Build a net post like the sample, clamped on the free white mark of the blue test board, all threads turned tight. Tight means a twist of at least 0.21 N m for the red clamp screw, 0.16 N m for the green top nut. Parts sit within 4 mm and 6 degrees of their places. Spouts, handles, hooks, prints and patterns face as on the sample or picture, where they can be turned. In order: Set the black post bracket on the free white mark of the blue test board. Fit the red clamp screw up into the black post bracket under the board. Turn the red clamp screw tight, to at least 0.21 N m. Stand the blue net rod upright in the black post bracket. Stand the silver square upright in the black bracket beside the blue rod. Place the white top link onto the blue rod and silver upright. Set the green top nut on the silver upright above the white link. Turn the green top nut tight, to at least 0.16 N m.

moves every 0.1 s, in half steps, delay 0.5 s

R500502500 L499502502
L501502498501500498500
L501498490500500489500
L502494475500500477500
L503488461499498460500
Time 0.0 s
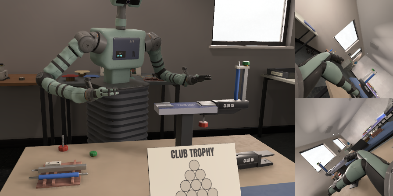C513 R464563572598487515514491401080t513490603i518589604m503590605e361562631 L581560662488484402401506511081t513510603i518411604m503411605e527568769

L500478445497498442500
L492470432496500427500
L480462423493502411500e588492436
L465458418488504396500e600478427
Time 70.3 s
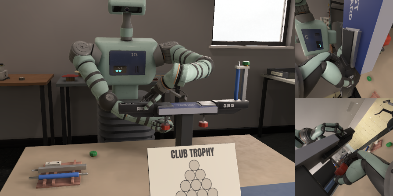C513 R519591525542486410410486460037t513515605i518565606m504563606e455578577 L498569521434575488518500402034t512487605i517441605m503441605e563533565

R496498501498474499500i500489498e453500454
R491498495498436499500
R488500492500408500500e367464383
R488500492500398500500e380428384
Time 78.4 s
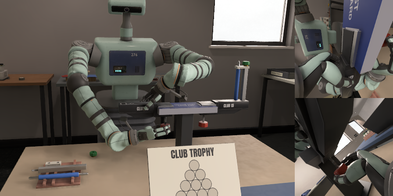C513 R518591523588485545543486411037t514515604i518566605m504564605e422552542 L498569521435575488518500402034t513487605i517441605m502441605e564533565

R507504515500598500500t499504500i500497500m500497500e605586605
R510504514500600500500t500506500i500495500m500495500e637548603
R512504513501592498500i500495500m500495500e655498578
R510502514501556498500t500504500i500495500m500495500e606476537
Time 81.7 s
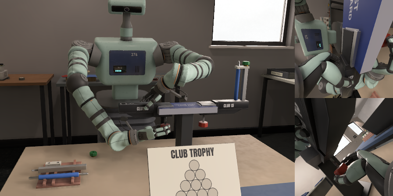C513 R518591523590485542540485409038t513514604i518566606m503564605e422553542 L498569521435575488518500402034t512487605i517441605m502441605e564533565

R509502516500598500500t500505500i499496500m500495500e609582606
R510504514500600500500t500506500i500495500e643540599
R510504514500588500500i500495500m500495500e649490571
R508502513501548498500t500504500i500495500m500495500e592476533
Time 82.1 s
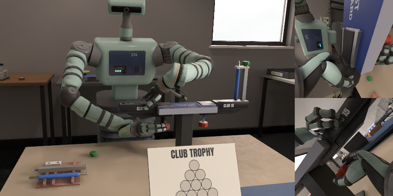C513 R518590525595485474472486405048t513510604i518571606m503570605e419572553 L498569521435575488518500402034t512487605i517441605m502441605e564533565

Rt500504500i500494500m500494500e533482503
Ri500499500m500494500
R499498502498488499500t499500500i500498500m500499500e484492473
R494498498498452499500t500506499i500495499m500499499
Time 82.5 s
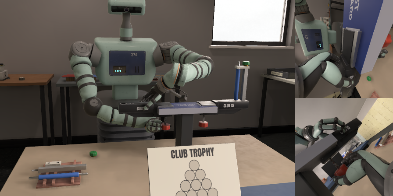C513 R519591525555487418417485446039t513514604i518566606m503565606e446582573 L498569521435575488518500402034t512487605i517441605m502441605e563533565

R492500493498418499500t501511498i499491498m500497498
R490500492498404499500t501514497i499490498m500495498
R493500491500402500500
R495502490500402500500t501514497i500490498m500495499e434396417
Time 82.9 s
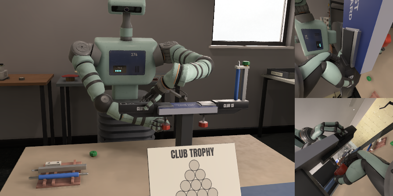C513 R519590525553486417415486448035t513515605i518564606m503562606e448580572 L498569521435575488518500402034t512487605i517441605m502441605e563533565

R498502489499402502500e468394436
R501502485499402502500e503408455
R503502484499404502500e539430473
R505502487499412504500e568462492
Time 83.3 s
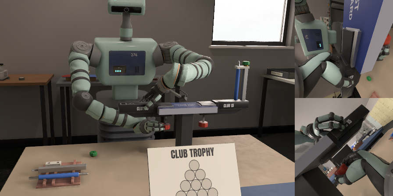C513 R519590525593485467465486407033t513517604i517563605m503561605e425569551 L498569521435575488518500402034t512487605i517441605m502441605e564533565

R508500490499420504500t500511498i500491499m501496500e577506516
R505500498501446503500t500505500i500496500m500498500e554524521
R501502503501482503500t500499500i500501500m500501500
R496502505500526500500
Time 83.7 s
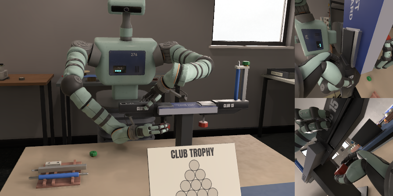C513 R518590524594484530528485405032t513517604i518563605m503561605e421553542 L498569521435575488518500402034t512487605i517441605m502441605e564533566

R492500510501562498500t500498500i500502500m500502500
R492498516501580498500t499498500i500502500m500502500e411518494
R496498518500588500500t499495500i500504500m500505500e432554518
R500500519500594500500i499505500m500506500e463582540
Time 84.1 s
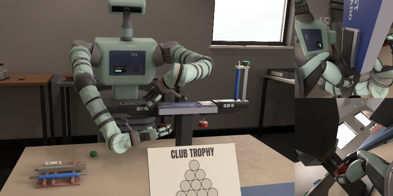C513 R519591523569486571569486429034t513516605i518564606m503562605e435552544 L498569521435575488518500402034t512487605i517441605m502441605e564533565

R502500520499596502500t500496500m500506500e505598559
R505502517499596502500i500501500m500502500e545604577
R507502515498598499500t500499500e581598594
R508504513498600499500t500506500i500496500m500495500e615576606
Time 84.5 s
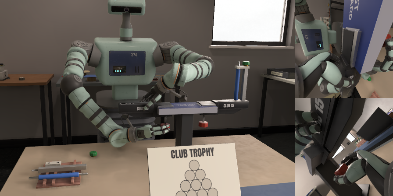C513 R518590524596485523521486403040t513513605i518567606m503565605e418556543 L498569521435575488518500402034t512487605i517441605m502441605e564533566

R511504512500600500500t500505500i500496500m500495500e646528596
R510504514501580498500t500505500i500495500m500495500e639486564
R506502513501540498500t500504500i500495500m500495500e578476525
Rt500504500i500494500m500494500e524484498
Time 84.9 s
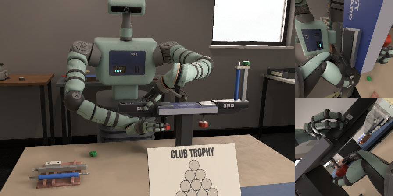C513 R519590525587485454452486414048t513509605i518570606m503570605e425578559 L498569521435575488518500402034t512487605i517441605m502441605e564533565

Rt500501500i500499500m500494500
R498498499498480499500t500502499i500497499m500499499e471492467
R495498496498442499500t500508499i500495499m500499499
R492498493498414499500t501513497i500491498m501497498
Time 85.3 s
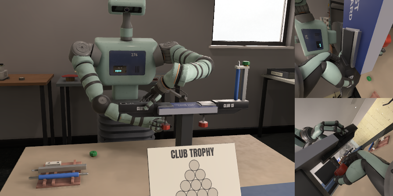C513 R519591525550486415414486451037t513515605i518565606m503564606e449580574 L498569521434575488518500402034t512487605i517441605m502441605e563533565

R490500492500404500500t501513498i500491499m501495499
R493502491500402500500t501513498i500491499m501494499e410408405
R495502490500402500500i499493499m500493499e441396420
R498502487500404500500t502512497e474400442
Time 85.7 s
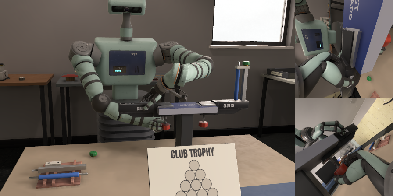C513 R519590525566485426425486435034t513516604i518563605m503562605e441578565 L498569521434575488518500402034t512487605i517441605m502441605e563533565

R501502485499404502500e510412461
R503502484499406504500e543436479
R507502486499412504500e566474500
R508502490501422503500e569518520
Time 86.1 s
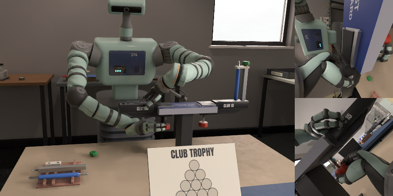C513 R519590525598484489487486402030t512518604i519560605m503562605e422561546 L498569521435575488518500402034t512487605i517441605m502441605e564533565

R505504498501452504500e546526520
hold
R501504504502498501500
hold
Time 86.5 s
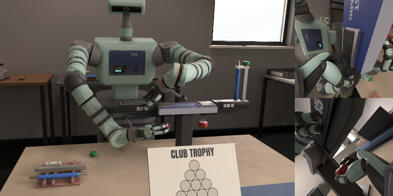C513 R519590523582485555553485417030t512518604i519559605m503562605e429549541 L498569521435575488518500402034t512487605i517441605m502441605e563533565

hold
Rt502510499i498495499m501495499
R499504504502508501500t501503500i499498500m500498500
R497504508501538498500t500499500i500501500m500501500
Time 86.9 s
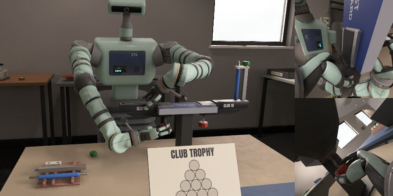C513 R519590523568486572570485430030t512518604i520559605m503562605e435552544 L498569521435575488518500402034t512487605i517441605m502441605e564533565

R496504511501566498500t500499500i500501500m500501500
R495502515502582501500t500498500i499502500m500502500e413528501
R496500518502592501500t500498500i499503500m500502500e434562525
R500500519500596500500t500495500i499508500m500506500e471590547
R502500520500598500500t500494500i498509499m501507499e511604565
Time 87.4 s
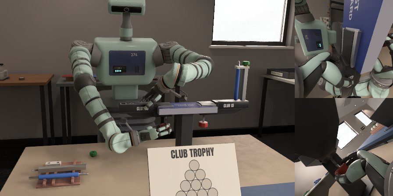C513 R519590523573486567565485426032t512517604i520560606m503562606e430551542 L498569521435575488518500402034t512487605i517441605m502441605e563533565

R505502517502598501500i498509499m501504499e551606584
R505502515502600501500t501502500i498500500m501499500e588594601
R508504513503602499500t501506500i499495500m500495500e623568609
R509506512503600499500e653518594
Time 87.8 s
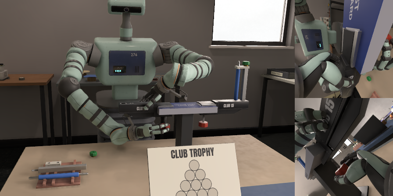C513 R518590524598485512509485402036t512515604i520563606m502565606e416563547 L498569521435575488518500402034t512487605i517441605m502441605e564533565

R506506513504574499500t500505500i500495500m500495500e627482555
R503502510504534499500t500504500i500495500m500495500e562478517
Rt500504500i500501500m500495500e518488496
Rt500501500i500499500m500499500
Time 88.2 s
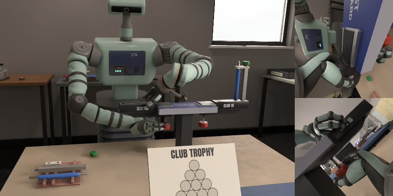C513 R519590525581485443441485421045t512511604i518570605m503569605e433583567 L498569521435575488518500402034t512487605i517441605m502441605e564533565

R496502499500474500500t500507498i500496499m500499499
R491500495500434500500t501512497i500492499m500497499
R488500492500410500500t501513498i500491499m500495499e377454391
R491502490500404500500t501513498i499491499m500494499e392420392
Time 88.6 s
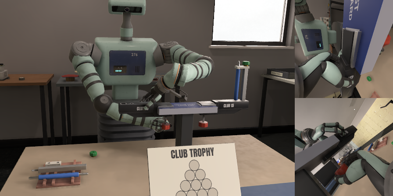C513 R519590525550485415414486451035t513516605i518565605m503564605e450580574 L498569521434575488518500402034t512487605i517441605m502441605e563533565

R493502489499404502500e417402405
R495502490499402502500e444396423
R498502489500402500500e478400441
R501504485501404503500e518416462
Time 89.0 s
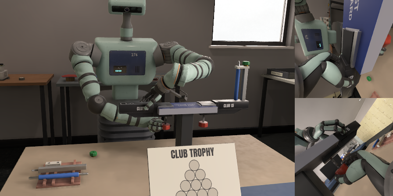C513 R519590525575485435434486427033t513518604i518564605m503564605e432576560 L498569521434575488518500402034t512487605i517441605m502441605e563533565

R503504484501408504500e552440480
R507504487499414504500
R509502493501428503500t500508498i500494499m500497499
R505502498501460504500t499502500i500499500m500499500e540522518
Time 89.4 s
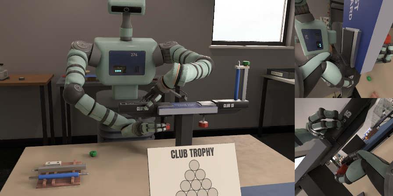C513 R518590525599484502499485401033t513518604i518564605m503564605e420556543 L498569521435575488518500402034t512487605i517441605m502441605e564533565

R501502503499498502500t499500500i500501500m500501500
R495502507501542498500t499499500i499502500m500502500
R493502513501572498500t499499500i499502500m500503500e414500485
R494498517501584498500t499498500i500503500m500503500e416532502
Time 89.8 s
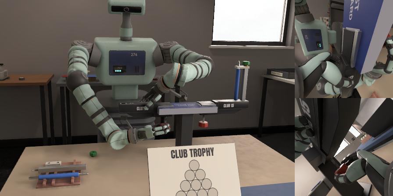C513 R519590523576485563561485422033t514518605i518564605m503563605e434551543 L498569521435575488518500402034t512487605i517441605m502441605e563533565

R497498520500590500500t500493500i500505500m500505500e441570528
R502498520500594500500t500494500m500503500e478592550
R504500518500598500500e522602569
R505502517500598500500t499498500i500499500e561604585
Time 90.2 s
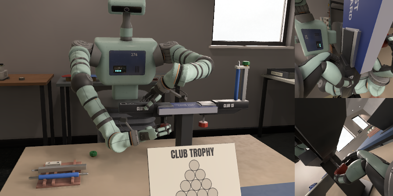C513 R518590523583485554552486416037t514516605i518566605m503565605e424551541 L498569520435575488518500402034t512487605i517441605m502441605e564533565

R507502515500598500500t499502500m500498500e596592602
R508504513500600500500t499506500i500495500m500495500e628562606
R511504512501598498500t500505500i500495500m500495500e656508587
R508504513501566498500t500504500i500495500m500495500e619478548
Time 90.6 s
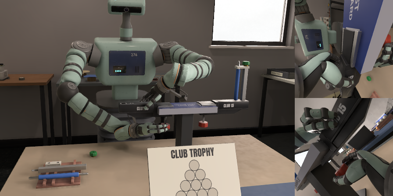C513 R519590525598485490488486402047t513510605i518570605m503569605e418570551 L498569521435575488518500402034t512487605i517441605m502441605e564533565

Rt500504500i500495500m500495500e551478512
Rt500504500i500500499m500495500
R499498502499498497500t500501500i500501500m501500500e501490485
R496498499498468499500t500505499i500496500m500499499e448494450
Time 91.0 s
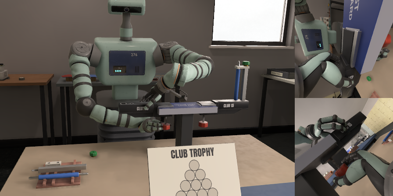C513 R519590525566486426425485435041t512513605i518568605m503566605e443582572 L498569521435575488518500402034t512487605i517441605m502441605e564533565

R492498493498428499500t501510498i500492500m500497499
R490500492498408499500t501514497i500489498m500494498
R491502490500402500500t501513497
R493500489500402500500t501514497i500490498m501494499e419398410
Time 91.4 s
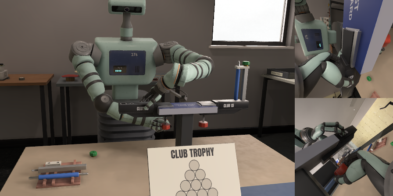C513 R519590525551486415414486451035t513515605i518565605m503562606e449579573 L498569521435575488518500402034t512487605i517441605m502441605e563533565

R498500489500402500500e454392426
R500502487499402502500e487400447
R501502485499404502500e525420466
R503502486499408504500e556448486
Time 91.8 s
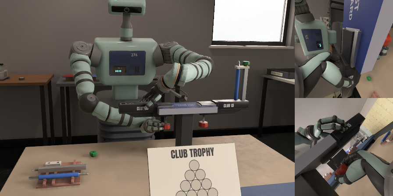C513 R519590525587485453451486414033t513517605i518563605m503562605e426571553 L498569521435575488518500402034t512487605i517441605m502441605e564533565

R507502487499414504500
R506500494501434503500
R504500501501468503500t500512498i499492499m500495499e533520516
hold
